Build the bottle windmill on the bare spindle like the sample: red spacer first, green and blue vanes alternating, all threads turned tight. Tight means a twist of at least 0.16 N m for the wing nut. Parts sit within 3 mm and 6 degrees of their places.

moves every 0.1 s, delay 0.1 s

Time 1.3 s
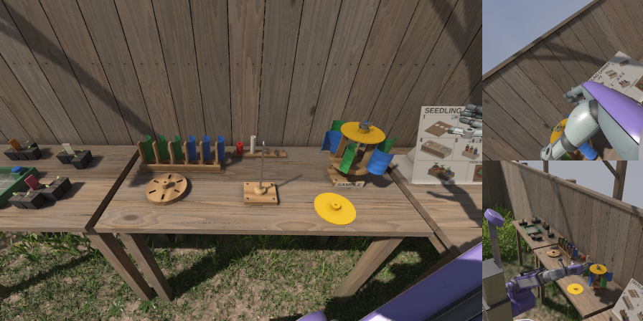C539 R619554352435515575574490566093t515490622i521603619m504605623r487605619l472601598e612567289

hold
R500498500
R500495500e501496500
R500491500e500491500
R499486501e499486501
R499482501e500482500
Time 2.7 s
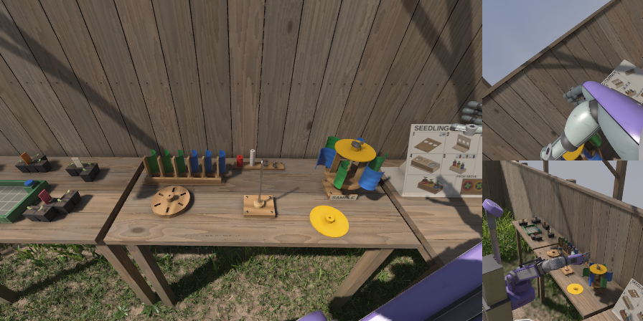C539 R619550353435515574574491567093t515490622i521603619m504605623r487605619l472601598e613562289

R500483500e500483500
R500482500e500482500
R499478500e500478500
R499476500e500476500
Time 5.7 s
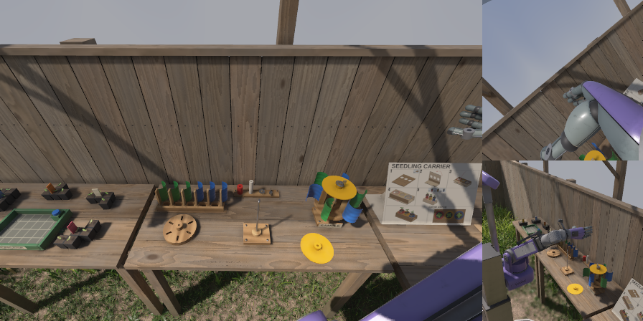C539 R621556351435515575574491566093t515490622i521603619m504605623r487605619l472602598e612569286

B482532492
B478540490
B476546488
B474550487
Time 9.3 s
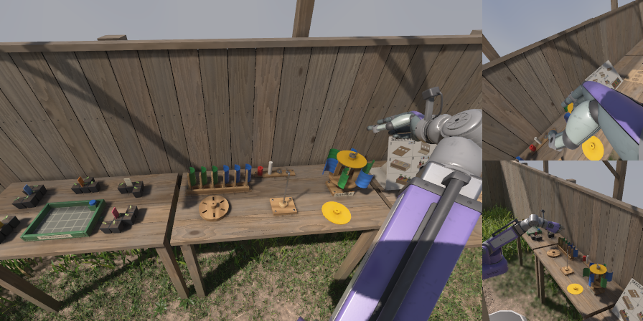C539 R596579386445555563577506564029t515515622i515581623m506536587r491532579l482532571e590567319

R472532540492503495500t500496500i500503500m501500500r500500499l501500500
R473533540493503495500t499500500i500502500m500500501
R473534539494504496500t499501500i499505500l500500501
R473536538495504496500
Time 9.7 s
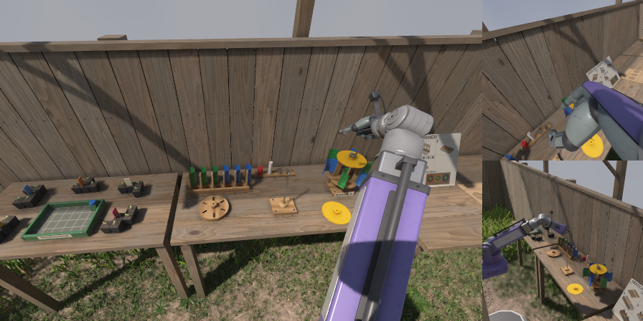C539 R584594404452566557580507559029t515514622i515579623m506536587r491532578l482532570e575574339

R473536536496504496500
R473537536497504496500
R473538535498504497500
R474540534498504498500
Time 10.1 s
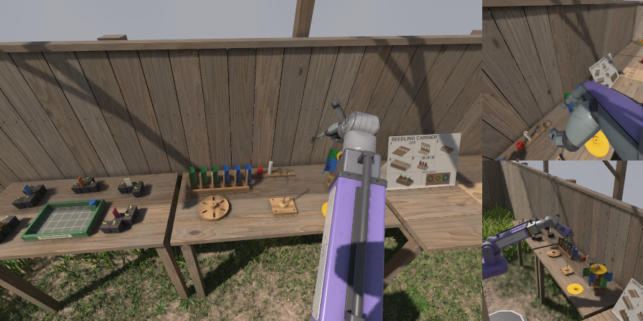C539 R575607417458571556583506555025t515517622i515578623m506536587r491532578l481532570e567581349

R474540533499504498500
R474541532499505498500
R475541530500505498500
R475542529501505498500
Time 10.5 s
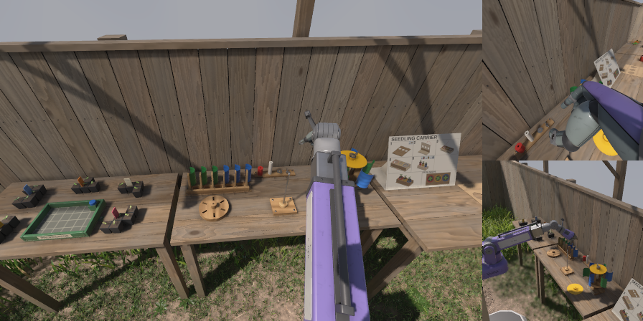C539 R563625432464574557587505549025t515517622i515578623m506536587r491532578l481532570e553597365

R475543528502505499500
R475544527502505499500
R476545527502505500500
R477545526503505500500
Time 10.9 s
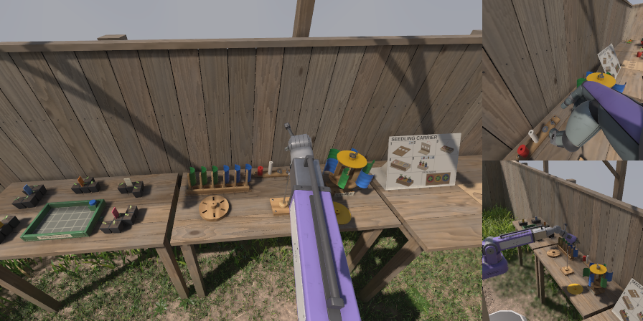C539 R553643444469573561590502543025t515517622i515578623m506536587r491532578l481532570e542613376

R477546525504505500500
R477547523504505500500
R477548522504505500500
R479548521504506501500
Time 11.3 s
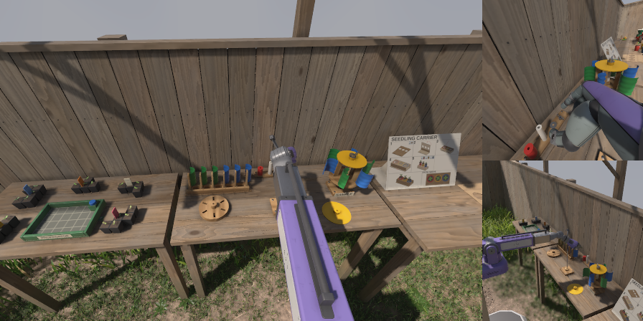C539 R545660454473570566593500538025t515517622i515578623m506536587r491532578l481532570e534627383

R479548521505506502500
R479549520505506502500
R480550519506505501500
R481550519506505502500
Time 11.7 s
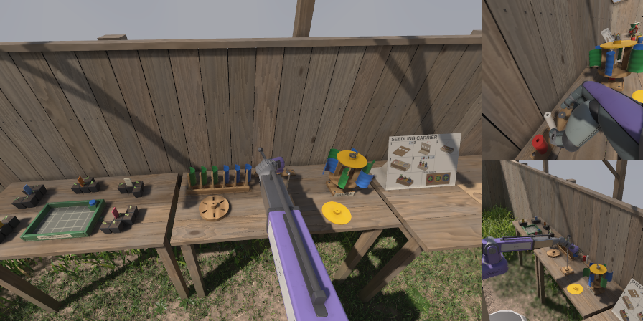C539 R536680463478565572595499530025t515517622i515578623m506536587r491532578l481532570e524646391

R483546519506505502500
R484542519505505502500
R488533520504504502500
R493523520
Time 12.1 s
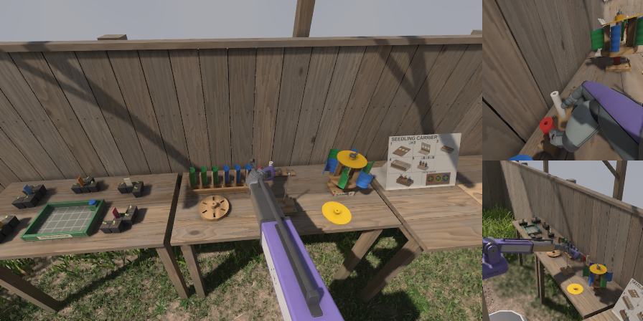C539 R529699471482559579597499523025t515517622i515578623m506536587r491532578l481532570e515666399

R496514517
R498509512
R499505508
R499503505
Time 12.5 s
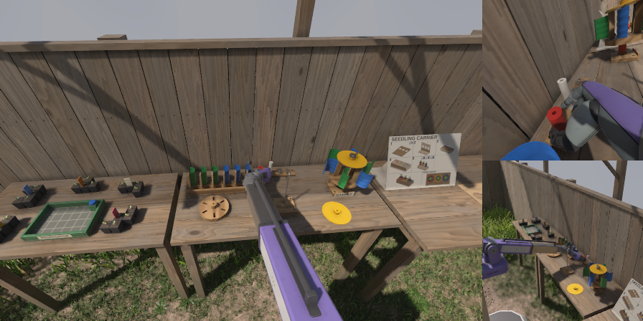C539 R526707478482557580598500522025t515517622i515578623m506536587r491532578l481532570e512673406

R500501502
hold
hold
hold
hold
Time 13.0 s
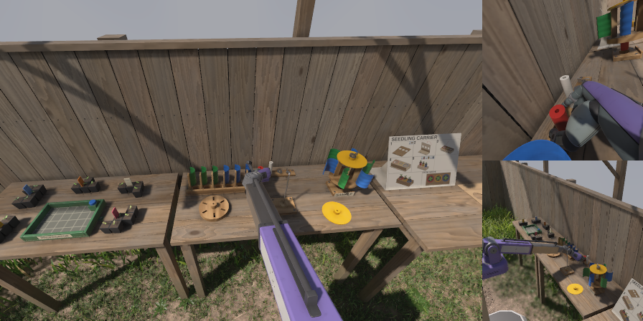C539 R526708480482557580598500522025t515517622i515578623m506536587r491532578l481532570e512674408

hold
hold
R501497499
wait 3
R501497499t500502500i500501500
R502495499t500506500i500498500
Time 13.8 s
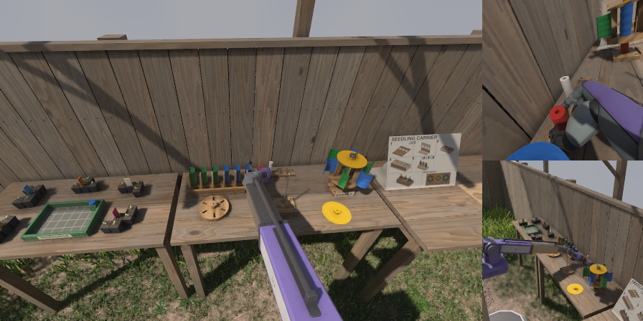C539 R526707480482557580598500522025t515517622i515578623m506536587r491532578l481532570e512674408

Rt500509500i500494500
R501497500t500511500i500492500
Rt500510500i500492500
Rt500502500i500492499
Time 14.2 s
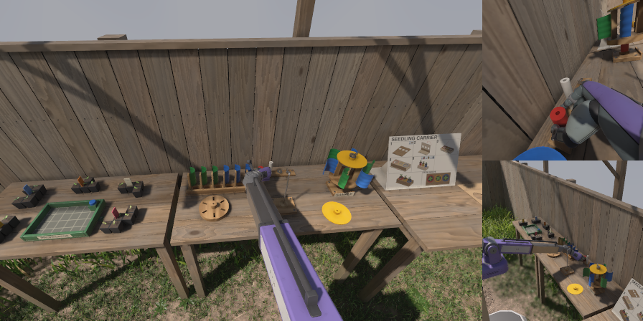C539 R526706480482557580598500522013t515526622i515572623m506536587r491532578l481532570e512673408

Rt500496500i500492499
R501499499t500504498m500500499
Rt501512497i501492499m500499496r500499496l501500497
Rt502519494i502490498m500498496l502499496
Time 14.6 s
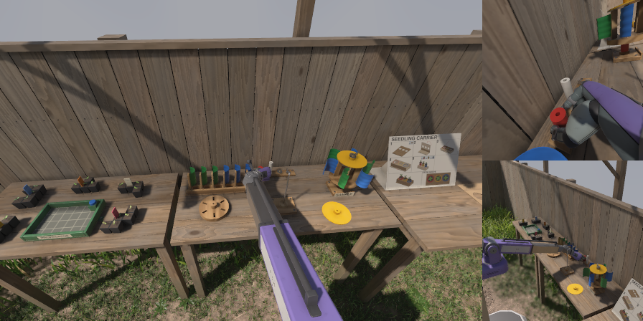C539 R527706480482557580598500522012t515524622i515566623m506536587r491532578l481532570e512673408

Rt502516495i502488498m500498496r500499496
Ri502486498m501498496r500499496l502500496
Rt501514496m501498496r500499496l502500496
Rt501513496m501499496r500499496
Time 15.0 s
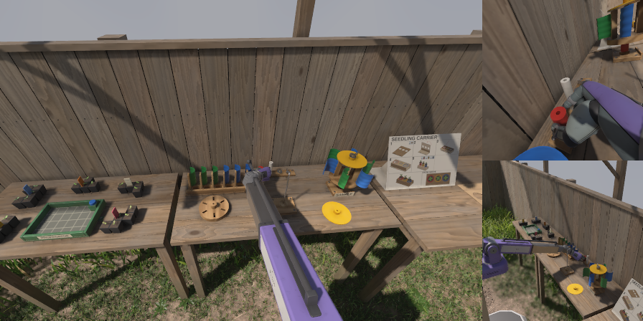C539 R526706480482557580598500522009t515527622i516566623m506534582r492530573l483531565e512673408

Ri501488498m500499496r500499496l501499496
Rm500499496r500499496l500499496
Rm500499496r500499496
Rm500499496r500499496l500500497
R501496499m500499496r500500496
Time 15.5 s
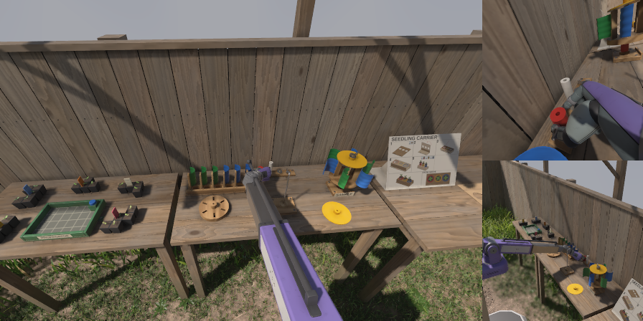C539 R526706480482557580598500522008t515526622i515565623m507532575r492529568l483530559e512673408

R501486499
R501473498500501500500m500500497r500500497l501501499
R501458496500503500500
R501448493500506500500
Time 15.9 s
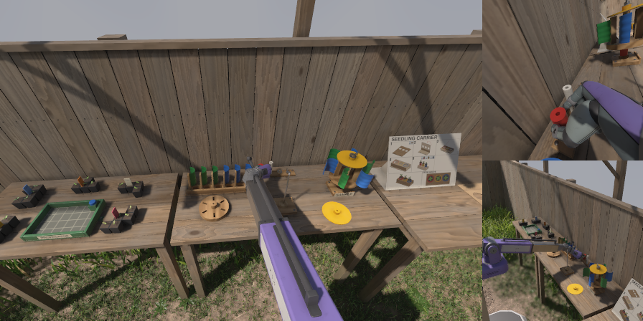C539 R527699480483557580598500521008t515526622i515565623m507532572r492529565l483531557e512668408

R502442487500508500500t502515496m500501498r500500497
R505442481500509500500
R508446475501508500500
R510450469501508500500
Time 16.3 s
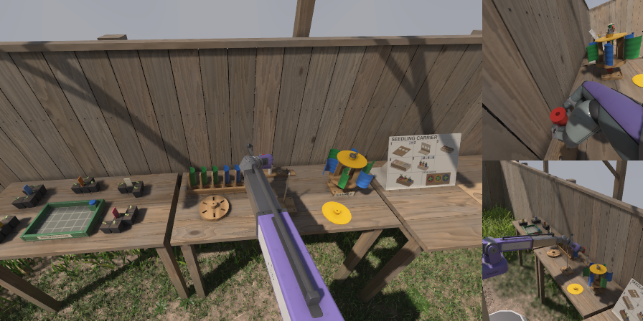C539 R529675473493558581600500509009t515526622i515565623m507533570r492528564l483531556e509645403

R512453464500508500500
R513457461500508500500
R516462457500507500500
R518466454501507500500
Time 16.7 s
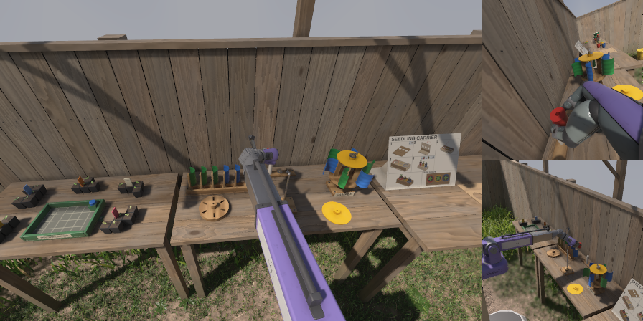C539 R533659460500558582600500500009t515526622i515565623m507533570r492528564l483531556e510633394

R521469452501507499500
R522474451500507499500
R524478449500507500500
R525483449500506500500
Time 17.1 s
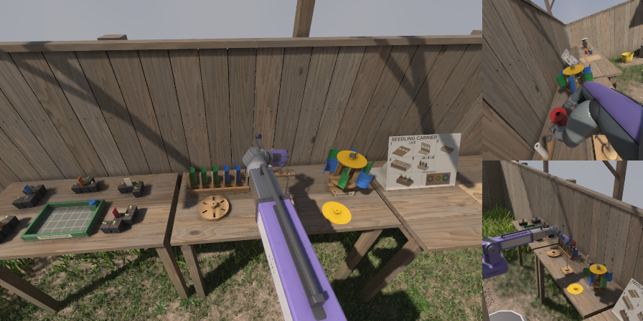C539 R542647438509557581599500489009t515526622i515565623m507533570r492528564l483531556e515621373

R524488453500505500500
R521494460500505500500
R516498471
R511502482
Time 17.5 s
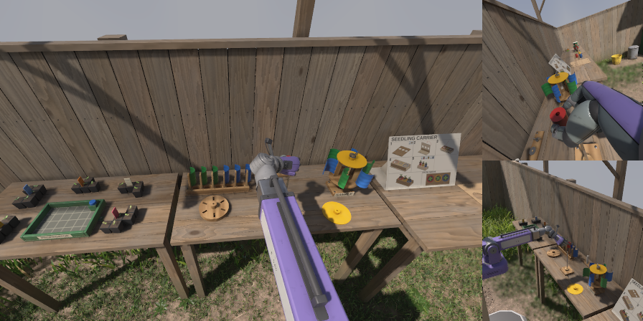C539 R550643423513557581599500484009t515526622i515565623m507533570r492528564l483531556e519619361

R506505492500501499500
R502506497
hold
hold
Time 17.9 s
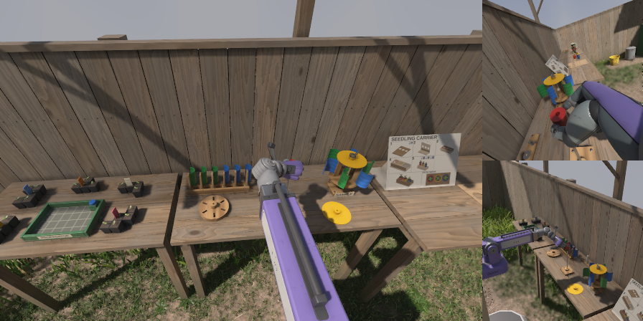C539 R552645420515557581598499483009t515526622i515565623m507533570r492528564l483531556e520620357

R501500499
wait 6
R500501500
R500502500
R500504499
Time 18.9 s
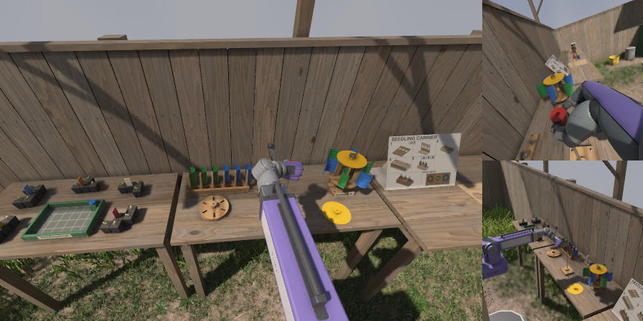C539 R552646420515557581598499483009t515526622i515565623m507533570r492528564l483531556e520621357

R501505499
R501505499
R501505499
R500505499
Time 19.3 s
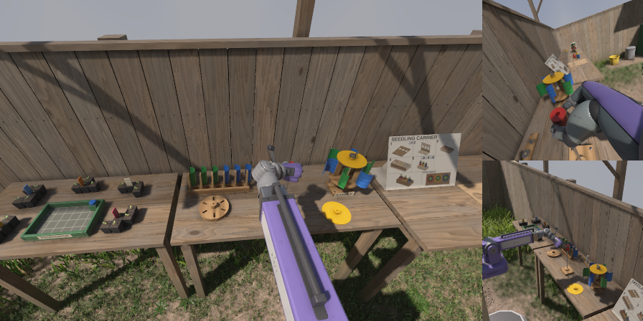C539 R552648420515557581598499483009t515526622i515565623m507533570r492528564l483531556e520623357

R500505499
R501503500
hold
hold
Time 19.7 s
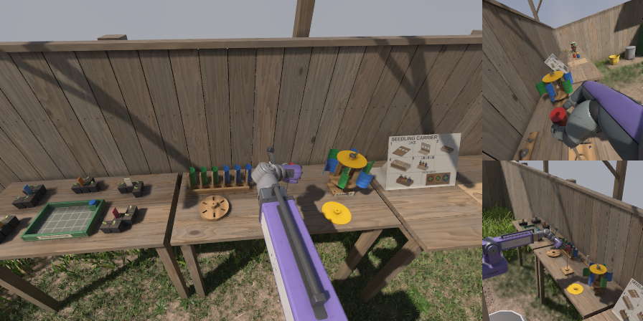C539 R551650420515557581598499483009t515526622i515565623m507533570r492528564l483531556e520624357

hold
R501511499
R500524499
R500536499
R500541499
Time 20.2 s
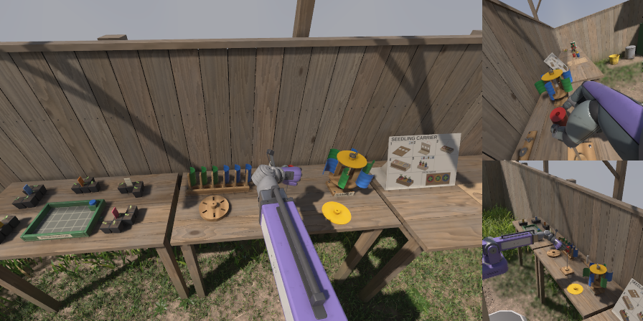C539 R552654420515557581598499483009t515526622i515565623m507533570r492528564l483531556e520628357

R501543499
R501543499
R501543499
R501543499
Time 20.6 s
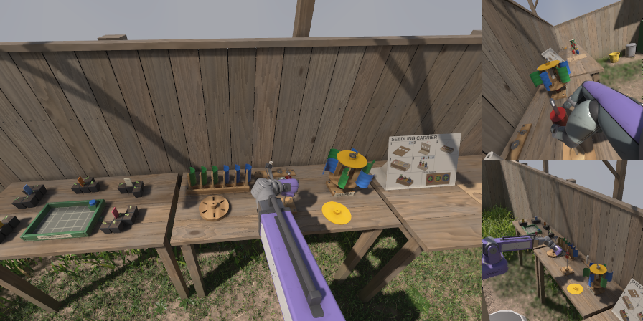C539 R552672420515557581598499483009t515526622i515565623m507533570r492528564l483531556e520642357

R501543499
R500542500
R500536500
R500529499
